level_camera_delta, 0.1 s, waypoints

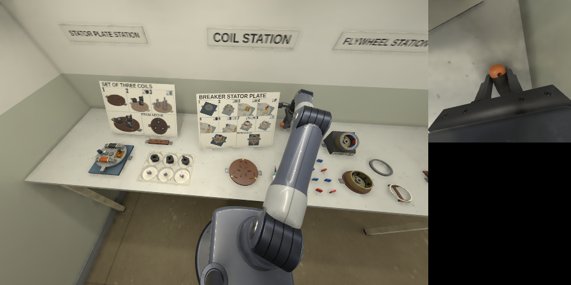R 456 661 651, 0 99 12, 10 -12 99, 33. Base. Head 6 53. Camera 1531, 0 80 61, 100 0 0

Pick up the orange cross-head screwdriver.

R500500500500500500467 B500500500 E495499
